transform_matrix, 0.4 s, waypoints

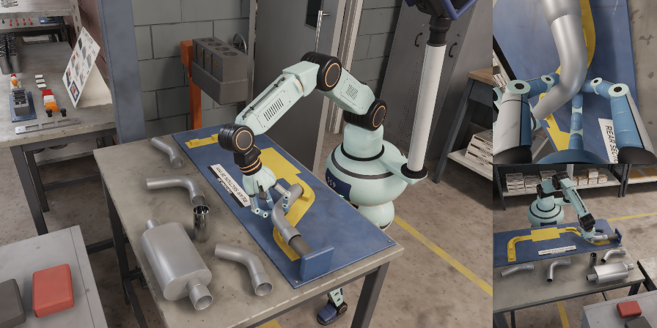R 486 212 51, -39 25 -89, 53 -72 -44, 29, tips 0 -34 146, 13 11 142, -11 12 143. Base. Camera 1010 924 748, -43 -73 -53, -87 49 4
matrix: 0.750 0.535 -0.390 0.486 0.645 -0.723 0.247 0.212 -0.150 -0.437 -0.887 0.051; gripper: 0.029; thumb: 0.000 -0.034 0.146; index: 0.013 0.011 0.142; middle: -0.011 0.012 0.143
base: 0.000 0.000 0.000

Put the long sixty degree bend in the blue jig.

matrix: 0.750 0.537 -0.388 0.486 0.653 -0.694 0.302 0.219 -0.107 -0.480 -0.871 0.044; gripper: 0.014; thumb: 0.000 0.002 0.128; index: 0.015 -0.012 0.136; middle: -0.013 -0.013 0.135
